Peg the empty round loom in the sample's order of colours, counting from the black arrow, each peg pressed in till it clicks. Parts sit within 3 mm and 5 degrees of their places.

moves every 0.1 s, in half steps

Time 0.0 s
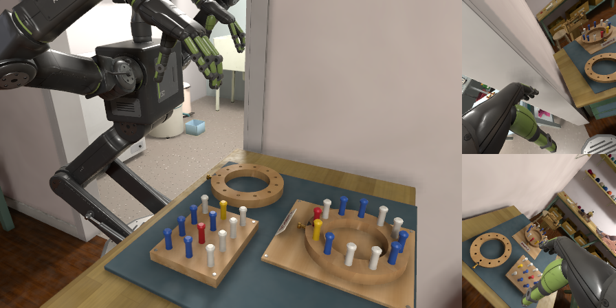C525 R480532402501600500597499474096t515488623i521606624m504606625r487607622l472604602e393525407 L492533514500600500403500526096t515512623i521394624m504394625r487393622l472396602e498491592

R498500502 L498502502
Rm500498500
Ri498500500m500481499r500489501l500498501
Ri496500500m500456485r500458494l502476507
Ri495500500m502445462r502437467l506446496
Rm502460457r503450448l507440468
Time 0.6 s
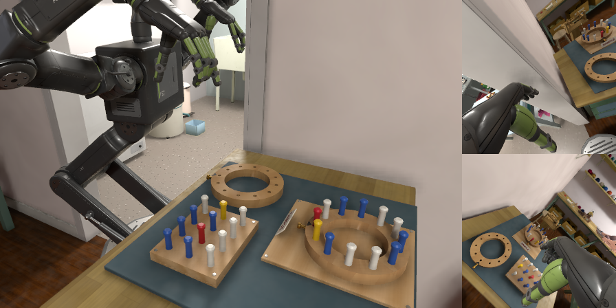C525 R480532402501600500597500474080t515488623i517606624m504560608r488561613l474576609e393525407 L492533514500600500403500526096t515512623i521394624m504394625r487393622l472396602e498491591

Ri498500500m502483470l505463455
Rl501489465
Rm500499494l500500486
Rt500501500i500499500m500500495r500501495l500501494
R500502502t500512501i500489501
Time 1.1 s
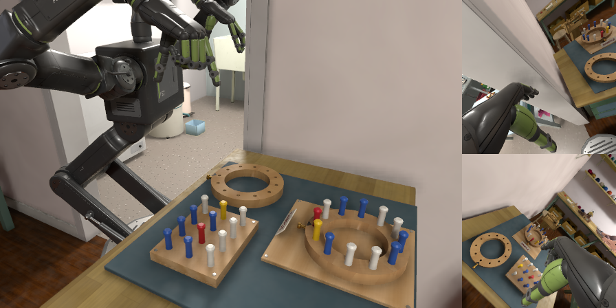C525 R480532402501600500597500474071t515488623i515605624m506543577r490539570l478538562e393525407 L492533514500600500403500526096t515512623i521394624m504394625r487393622l472396602e498491591

R500504500t500515501i500487501
R501510494t500515501i500485501
R503516488500498500500t500513500i500486500
R504522483t500514500i500487500
R505526477500498500500t500513500i500488500
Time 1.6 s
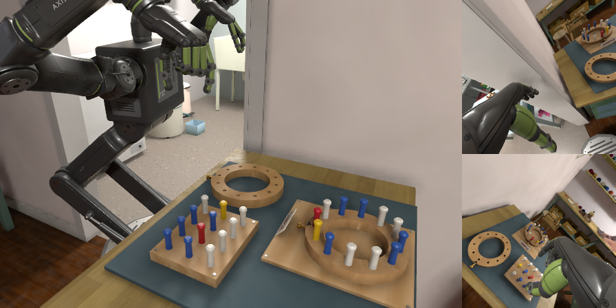C525 R481535399500600500597500475037t515511624i516582625m506543574r490540566l479539560e394528406 L492533514500600500403500526096t515512623i521394624m504394625r487393622l472396602e498491591

R505530473500496500500t500511500i500488500
R506536469t500509500i500488500
R508540467498496500500t500508500i500495500
R508544465498496500500t500508500i500495500
R508550463500496500500t500503500
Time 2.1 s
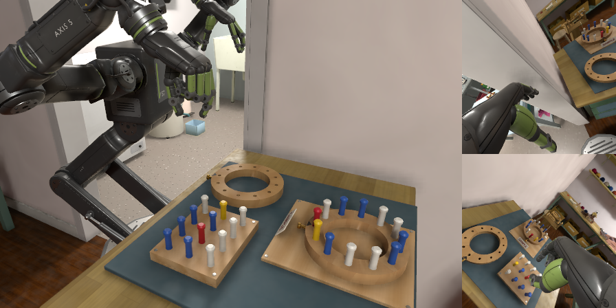C525 R483544391500600500598500478017t515524625i516569625m506543574r490540566l479539560e397538403 L492533514500600500403500526096t515512623i521394624m504394625r487393622l472396602e498491591

R507554461500494500500i500499500
R509556461500494500500t500506498i500493498m500500499r500500499l500500499
R510558465498496500500t500501500i500499500m500501500l501500500
R508560467498496500500t500505499i500495499m500500499l500500499
R506560467500494500500t501509498i501492498m500500497r500500497l500500497
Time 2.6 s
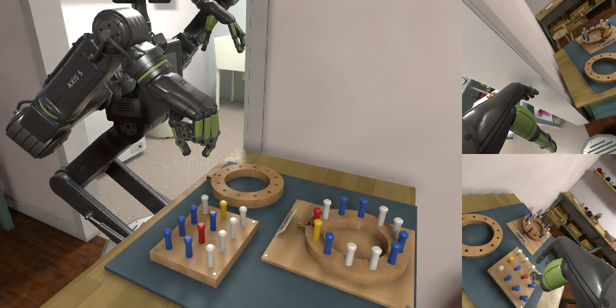C525 R485560379501600500598499483009t515529624i516564625m506544574r490540566l479539559e406560400 L492533514500600500403500526096t515512623i521394624m504394625r487393622l472396602e498491592

R505558471t500499500i499501500m500500501r500500501l500500501
R503558475498496500500i499505501r500500501l500500501
R504556481498496502500
R502554484500496502500
R503548490500496500500
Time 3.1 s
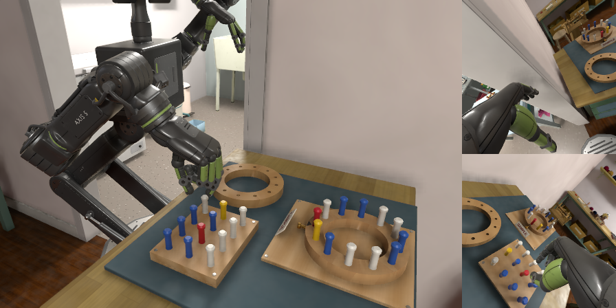C525 R487574373500600500599500486010t515529624i515565625m506544574r490540566l478539559e409570402 L492533514500600500403500526096t515512623i521394624m504394625r487393622l472396602e498491592

R501542494
R500536498498498500500
R500530498498498500500
R500522500500498500500
R498514502500498500500
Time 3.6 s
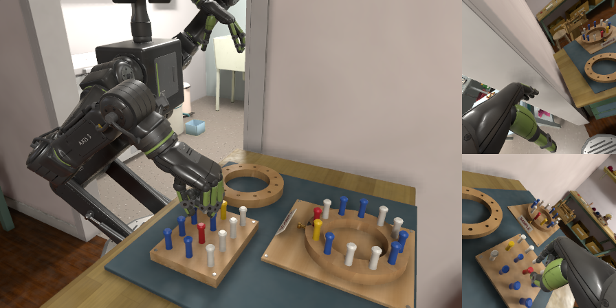C525 R487585371500600500599500489011t515529624i515565625m506544575r490540566l478539559e408576404 L492533514500600500403500526096t515512623i521394624m504394625r487393622l472396602e498491592

R498506502
hold
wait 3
R498500504
R499500506
hold
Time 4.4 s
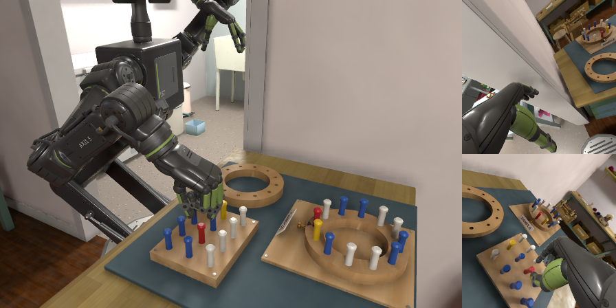C525 R487586371500600500599500489011t515529624i515565625m506544575r490540566l478539559e408576404 L492533514500600500403500526096t515512623i521394624m504394625r487393622l472396602e498491591

hold
R498504502
R498518502
R496534502
R496538502
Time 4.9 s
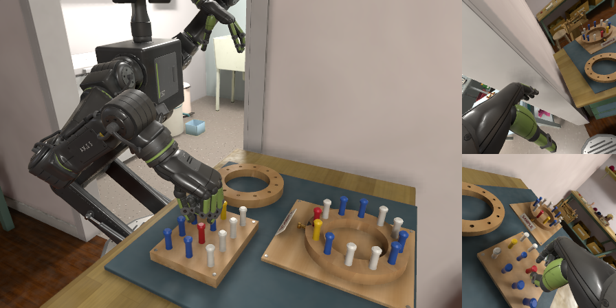C525 R487589371500600500599500489011t515529624i515565625m506544575r490540566l478539559e408579405 L492533514500600500403500526096t515512623i521394624m504394625r487393622l472396602e498491591

R498530502
R500514502
hold
hold
hold
R498502502t500504500i500497500
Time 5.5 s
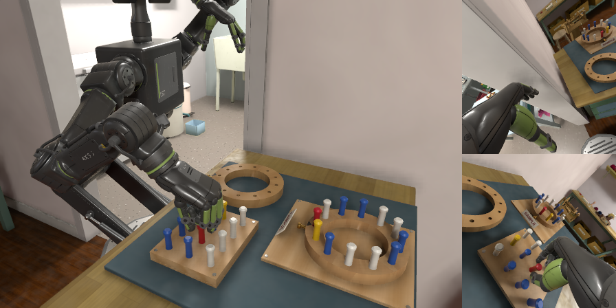C525 R487593371500600500599500489011t515529624i515565625m506544575r490540566l478539559e407581406 L492533514500600500403500526096t515512623i521394624m504394625r487393622l472396602e498491591

R500504500
Ri500496500
Rt500503500i500496500
Ri500496500
Rt500503500i501496500
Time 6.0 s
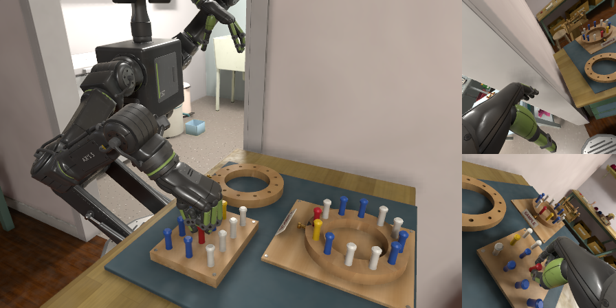C525 R487594371500600500599500489003t515534624i516560625m506544575r490540566l478539559e408582406 L492533514500600500403500526096t515512623i521394624m504394625r487393622l472396602e498491591

Rt500503500i501496500
R498496502t500499500i500499500
R498484502t500503499i500496499m500500498r500500499l501500499
R498470504t500505498i500495498m500500497r500500497l501500497
R499448510500504500500t501507498i501494498m500500497
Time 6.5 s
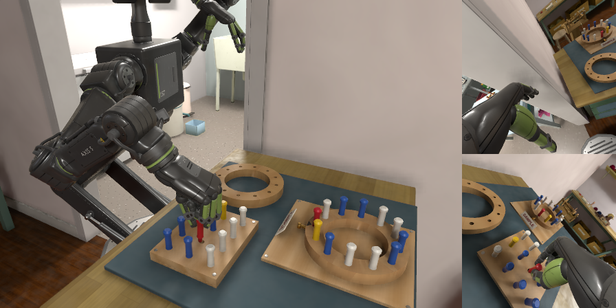C525 R487590371500600500599500489001t515535624i516557625m506544572r490540564l479539557e408580405 L492533514500600500403500526096t515512623i521394624m504394625r487393622l472396602e498491591

R501432522500508500500m500500497r500500497l500500497
R504436550500510500500m500500497r500500497l500500498
R507452576500514500500m500500497r500500497l500501498
R509474590500516500500t501506499i501494498m500500497l500501498
R508492596500516500500t501507498i501493498m500500497r500501498l500501498
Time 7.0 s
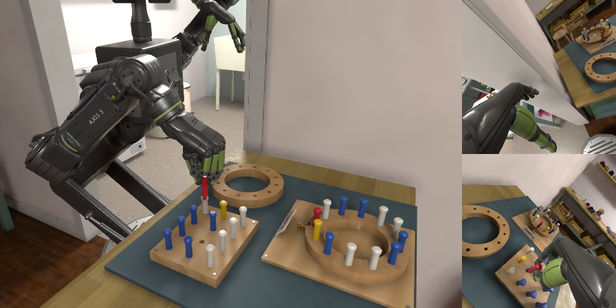C525 R489577388500600500597500477001t515535624i516557625m506544568r490540560l479540554e408575404 L492533514500600500403500526096t515512623i521394624m504394625r487393622l472396602e498491591

R508500598500516500500t501508498m500500497r500501498l500501498
R508500598500516500500m500500497r500501498l500501498
R510500598502516500500i501492497m500500497r499501498
R510500598502516500500
R510498598500516500500
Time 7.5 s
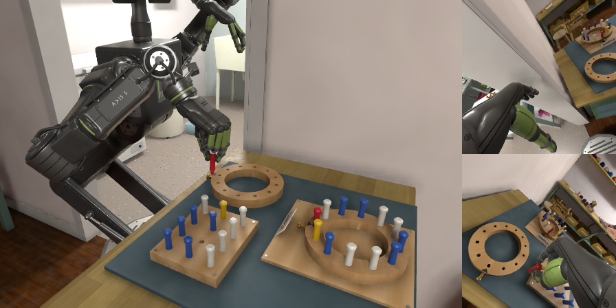C525 R491577414500600500593500463000t515535624i516557625m506544564r490541557l478541552e409573403 L492533514500600500403500526096t515512623i521394624m504394625r487393622l472396602e498491591

R510500598500516498500m500501499r500501499l500501499
R509514592502516498500e541474493
R510528583502516500500e546490494
R505546558502512500500e526504501
R502556534502508500500e504516503
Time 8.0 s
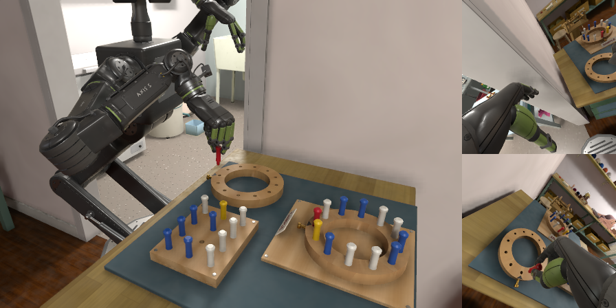C525 R493582433500600500588499452001t515535624i516557625m506545563r490542556l478542551e418568401 L492533514500600500403500526096t515512623i521394624m504394625r487393622l472396602e498491591

R500546514e495514505
R499522506500502500500e496504502
hold
hold
hold
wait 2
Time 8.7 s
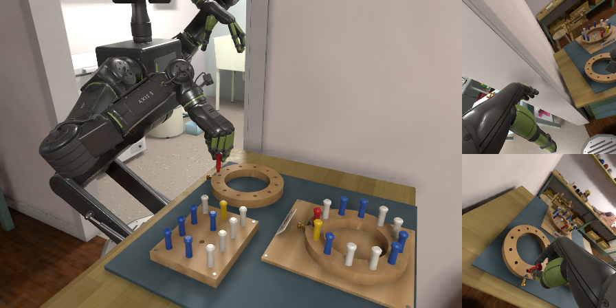C525 R493589435500600500587500450001t515535624i516557625m506545563r490542556l478542551e418570401 L492533514500600500403500526096t515512623i521394624m504394625r487393622l472396602e498491591

R500506500500500496500
R502510500499500492500
R500508502
R498506504
R498508502
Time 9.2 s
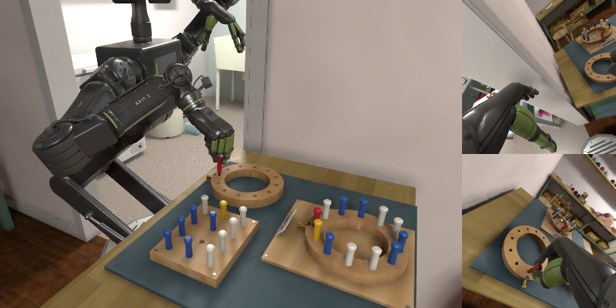C525 R493590435504600500587497450001t515535624i516557625m506545563r490542556l478542551e415569401 L492533514500600500403500526096t515512623i521394624m504394625r487393622l472396602e498491591

R498510502
R500508502
R500506502
hold
R498504502
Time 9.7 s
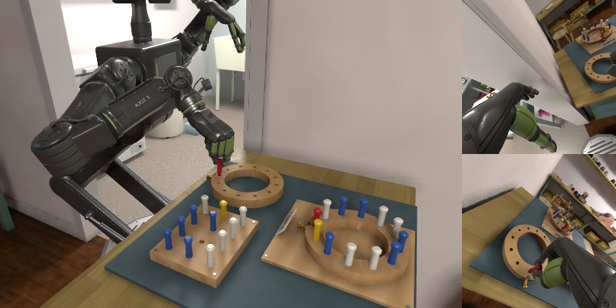C525 R494592435504600500587497450001t515535624i516557625m506545563r490542556l478542551e414569401 L492533514500600500403500526096t515512623i521394624m504394625r487393622l472396602e498491591

hold
hold
R496514502t502512496i502489496r500501500
R494524501t502516495i502485495
R492530501i503485494
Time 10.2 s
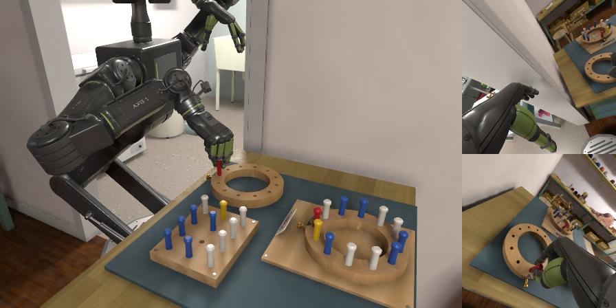C525 R493593434504600500586496450000t516537624i516557625m506545563r490543556l478542551e412568401 L492533514500600500403500526096t515512623i521394624m504394625r487393622l472396602e498491591

R494528501t502515495
R496526502t501514495i503484494
hold
R498512504
R500506504
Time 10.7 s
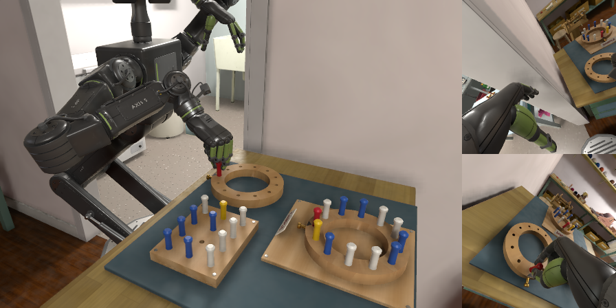C525 R493594435504600500586496450000t515537623i517557625m506545563r490543556l478542551e411568401 L492533514500600500403500526096t515512623i521394624m504394625r487393622l472396602e498491591

hold
R498506502
R498506502
hold
Rt501511496i501488495
R498504504t500504499i500496499
R498502504t500499500i500501500
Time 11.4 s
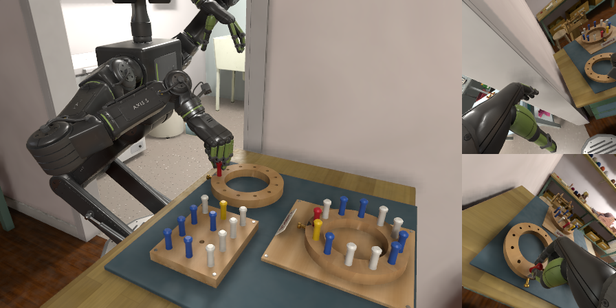C525 R493594435504600500587496450000t515536624i516557625m506545563r490543556l478542551e412569401 L492533514500600500403500526096t515512623i521394624m504394625r487393622l472396602e498491591

Rt500497500i500503500
R498496502t500495500i500505500
R500472502t500493500i499507500m500498503r500499502l501498502
R500448498t500495501m500499503r500498506l501497504
R495448474500504500500i499503500m500499507r500499505l500499504
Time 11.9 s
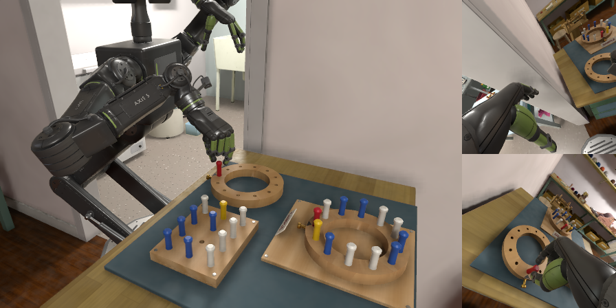C525 R493589434504600500586497450010t515529624i516565625m506544565r490542559l479540553e415568401 L492533514500600500403500526096t515512623i521394624m504394625r487393622l472396602e498491591

R490462449500508502500m500500505r500499503l500499503
R486482435500510502500i500499500r500500502
R486496435500508502500i500499500m500500502r500500502l500500502
R486500435500506502500m500500502r500500502l500500502e422338520
R488498431500508500500m500500502r500500502
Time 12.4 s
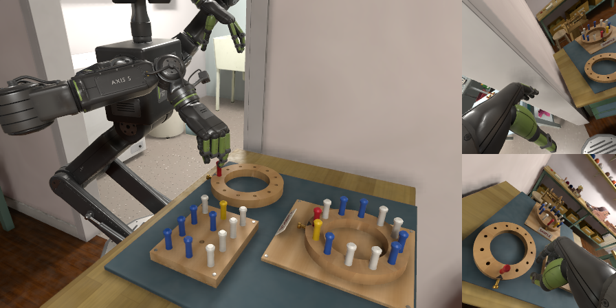C525 R490584418501600500583499444011t515528625i515565625m507543571r490541563l478540557e399543402 L492533514500600500403500526096t515512623i521394624m504394625r487393622l472396602e498491591

R487500423500510500500m500500502r500500502l501500502
R484506419500510500500m500500502
R485512425500510500500m500500502r500499501
R486516437498510502500r500499501l500500501
R491516459498506502500
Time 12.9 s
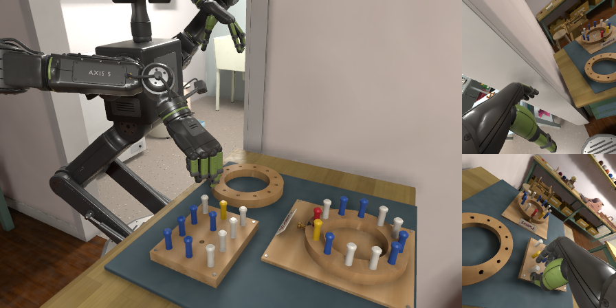C525 R487586398500600500577500437011t515528625i515565625m507543574r490540566l479539559e391529406 L492533514500600500403500526096t515512623i521394624m504394625r487393622l472396602e498491591

R496510482
R498504498
hold
hold
hold
R502504502
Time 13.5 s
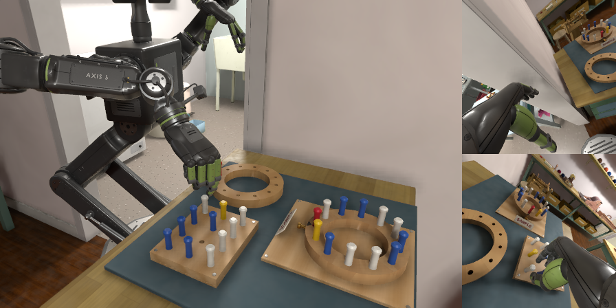C525 R486587395500600500577500436011t515528625i515565625m507543574r490540566l478539559e391529407 L492533514500600500403500526096t515512623i521394624m504394625r487393622l472396602e498491591

R504510502
R502522502500502500500
R500530502
R498526502
R498520502
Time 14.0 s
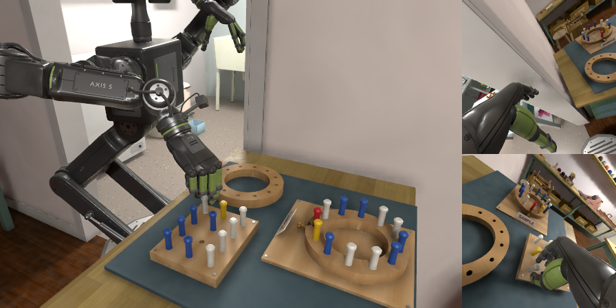C525 R487593395500600500576500435011t515528625i515565625m507543574r490540566l478539559e392531406 L492533514500600500403500526096t515512623i521394624m504394625r487393622l472396602e498491591

hold
hold
hold
R500502502t500506500i500495500
R500504502
Rt500506500i500495500
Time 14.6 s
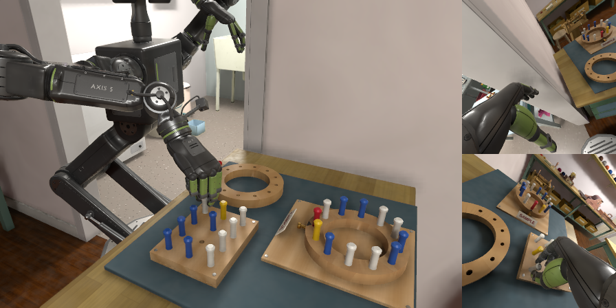C525 R487594395500600500576500435005t515532625i515562626m507543574r490540566l478539559e393532405 L492533514500600500403500526096t515512623i521394624m504394625r487393622l472396602e498491591

R498502502t500505500i500495500
Rt500505500i500495500
Rt500502499i500497499
Rt501506498i501494498m500500499r500500499l500500499
R500498502t501509496i501491496m500500497r500500497l501500497
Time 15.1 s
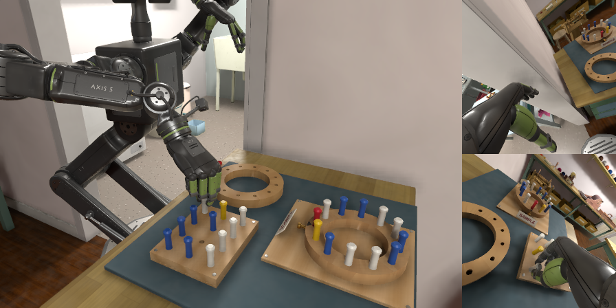C525 R487594395500600500576500435000t515536625i516559626m507543574r490540566l478539559e392531405 L492533514500600500403500526096t515512623i521394624m504394625r487393622l472396602e498491591

R500486502t501509497
R498470502t501509497i502491497m500500497r500500497l501501497
R499448508500498500500m500500497r500500497
R505432522500496500500m500500497r500500497l500500498
R512436549500494500500m500500497r500500497l500500498
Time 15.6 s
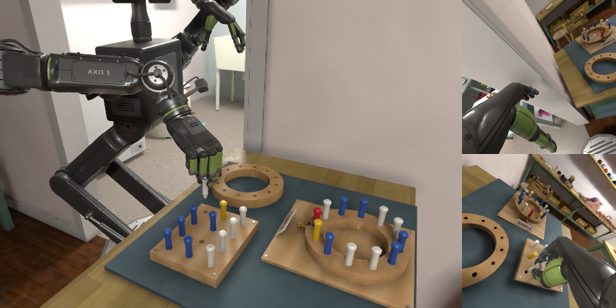C525 R488582398500600500577500437000t515536624i517558625m507544569r490540561l479540555e392530406 L492533514500600500403500526096t515512623i521394624m504394625r487393622l472396602e498491591

R519454574500492498500
R520476582500492498500m500500497r500501497l500501498e534536482
R518492578500494498500e535518486
R517500576500494500500m500500497l500501498e536470498
R522500580500492498500r499501499
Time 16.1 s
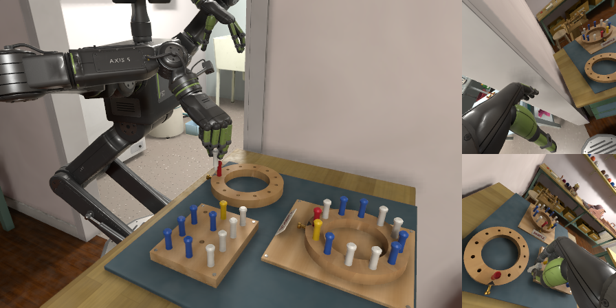C525 R493577419501600499582499442000t515536624i517558625m507544564r490541557l478541552e400532403 L492533514500600501403500526096t515512623i521394624m504394625r487393622l472396602e498491591

R522498584500492498500
R522500584500492498500m500501499r500501499
R520512582502492498500
R520528580502492498500
R513548559502492498500t502509498r499501499
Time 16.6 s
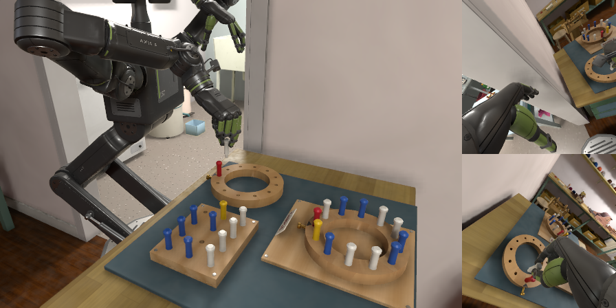C525 R498581440502600499586498448000t515536624i517558625m507545563r490542556l478542551e415511409 L492533514500600501403500526096t515512623i521394624m504394625r487393622l472396602e498491591

R506562534
R501548512
R500524504
R498508502 L498500504
hold
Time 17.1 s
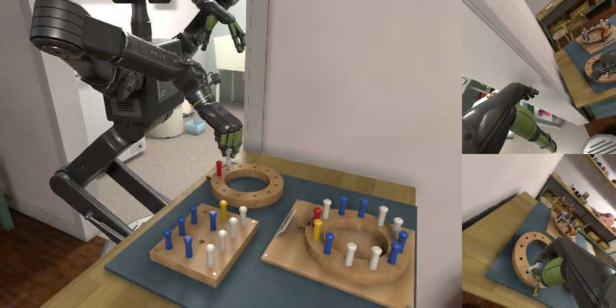C525 R499590443503600500586498450000t515537624i517559625m507545563r489542556l478542551e422512409 L492533514500600500403500526096t515512623i521394624m504394625r487393622l472396602e498491591

R498500502498500500500
R500500502
hold
hold
R496502502498500500500
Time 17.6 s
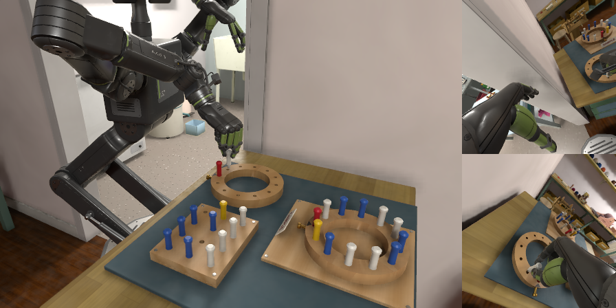C525 R499590443502600500586498450000t515537624i517559625m507545563r489542556l478542551e423511410 L492533514500600500403500526096t515512623i521394624m504394625r487393622l472396602e498491591

R495504505494500501500
R495508505
R498510504
R498510502
R498508502
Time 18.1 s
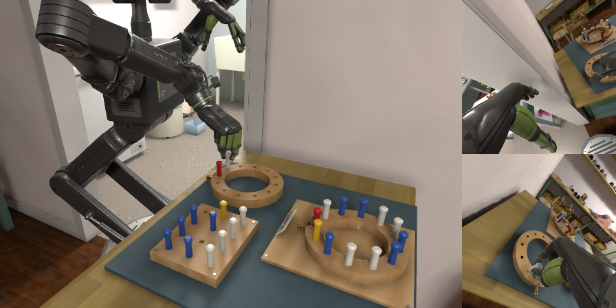C525 R498592443502600497586497450000t515537624i517559625m507545563r489542556l478542551e425511410 L492533514500600500403500526096t515512623i521394624m504394625r487393622l472396602e498491591

R498506502498500500500
hold
hold
R496514502
R494524503t502513495i501486495
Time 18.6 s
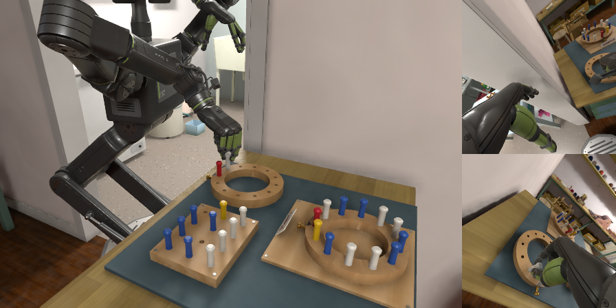C525 R498592443502600496586496450000t515537624i517559625m507545563r489542556l478542551e426511410 L492533514500600500403500526096t515512623i521394624m504394625r487393622l472396602e498491591

R494528501t503516494i502483494
R494528499r500501500
hold
Rt501515494i503482493
R496510502
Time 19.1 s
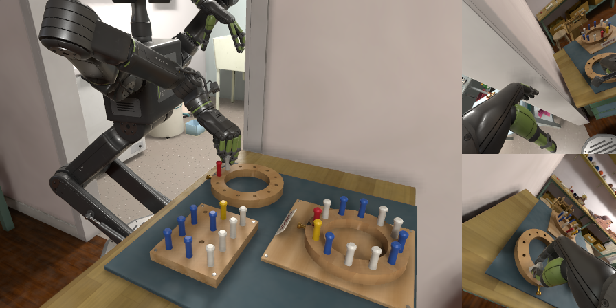C525 R498595443503600496586495450000t515538623i516559625m507545563r490543556l478542551e426512409 L492533514500600500403500526096t515512623i521394624m504394625r487393622l472396602e498491591

R498504502
hold
hold
R498504502t501512496i502487496
R500502504t501504499i501496499
R500500504t500499500i500501500
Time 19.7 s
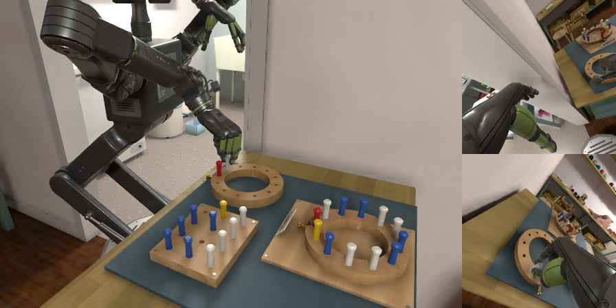C525 R498594443502600496586496450000t515537624i516559626m507545563r490543556l478542551e427512410 L492533514500600500403500526096t515512623i521394624m504394625r487393622l472396602e498491591

R498496502t500497500i500503500
R498472502t500495500i499504500
R498448498t500493500i499505499m500500502r500498503l500499501
R491446475500502500500i499504499m500499507r500499503l501498505
R482462448502506500500i500503499m500499505r500498506l500499504
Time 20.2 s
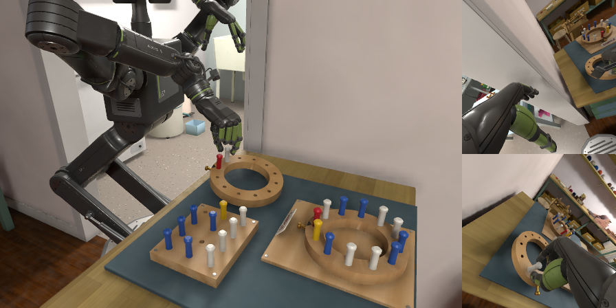C525 R497585439502600497586496449011t515529624i515566625m507544568r490542559l478540554e420510410 L492533514500600500403500526096t515512623i521394624m504394625r487393622l472396602e498491591

R474480421502508502500i500501500r500500504
R471494409502508502500i500499500m499499504r500500502l500500502
R474502421500506502500r500500502e432602472
R481504440500504502500r500500502e455600479
R484504450m500500502r500500502l500500502e465556494
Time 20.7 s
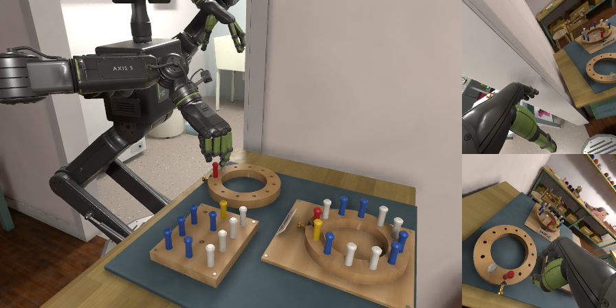C525 R491583419501600499583499444011t515529624i515567625m506542572r490541564l478540557e400533403 L492533514500600500403500526096t515512623i521394624m504394625r487393622l472396602e498491592

R483502444498504500500m500501502r500500502e461490513
R477500422498508500500e455444528
R468502405500508502500r500499501l501500501e453444532
R467504397502508500500r500499501
R470510405502508500500
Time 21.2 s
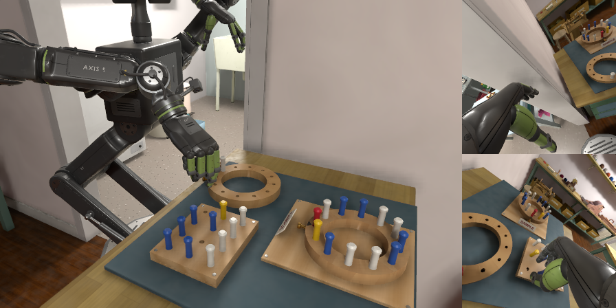C525 R485584398501600500580499440011t515529624i515566625m506543574r490540566l478540559e389525408 L492533514500600500403500526096t515512623i521394624m504394625r487393622l472396602e498491592

R475514424500508502500l500499501
R484516450500508502500
R493512475
R497508494
hold
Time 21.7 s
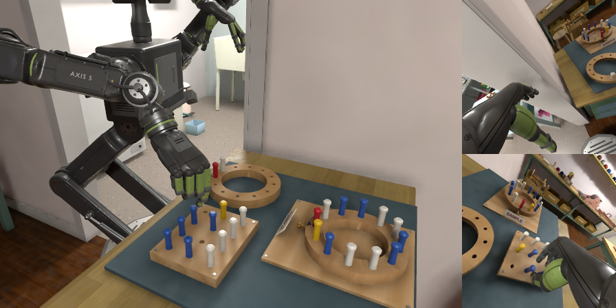C525 R482587386500600501577500436011t515529624i515566625m506543574r490540566l478539560e388525409 L492533514500600500403500526096t515512623i521394624m504394625r487393622l472396602e498491592

Rl501500500
hold
hold
R500514502
R500526500
R500532502
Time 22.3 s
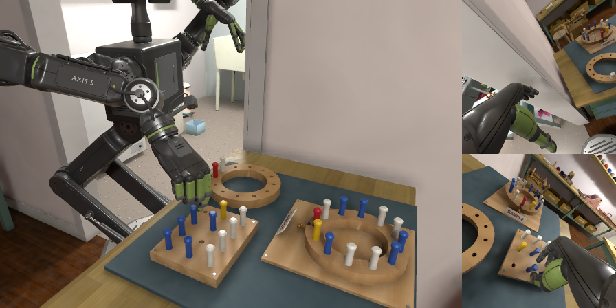C525 R482591386500600500577500436011t515529624i515566625m506543574r490540566l479539560e388525409 L492533514500600500403500526096t515512623i521394624m504394625r487393622l472396602e498491592

R500526502
R500516504
hold
R498500502
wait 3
R500502500t500503500i500497500
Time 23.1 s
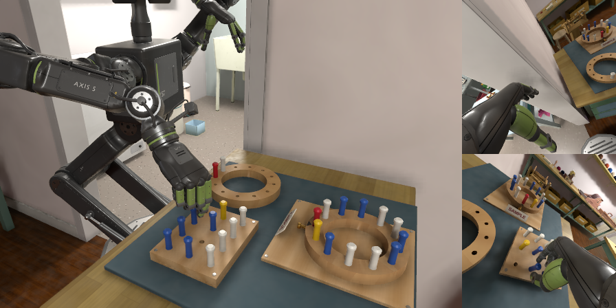C525 R482593386500600500577500436011t515529624i515566625m506543574r490540566l479539560e389526408 L492533514500600500403500526096t515512623i521394624m504394625r487393622l472396602e498491592

R500504500
Ri500496500
R498502502t500503500i500496500
Ri500496500
Rt500503500i501496500
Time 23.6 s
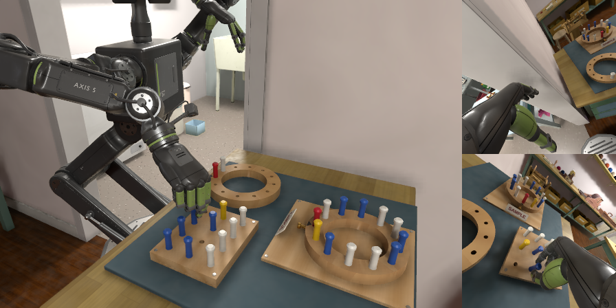C525 R482594386500600500577500436005t515533624i515562625m506543574r490540566l479539560e389527408 L492533514500600500403500526096t515512623i521394624m504394625r487393622l472396602e498491592

Rt500503500i501496500
R500496502i501496500
R500484502t500499500i500499500
R500470504t500504499i500495498m500500499r500500499l500500499
R501448510t501508498i501493497m500500497r500500497l501500497
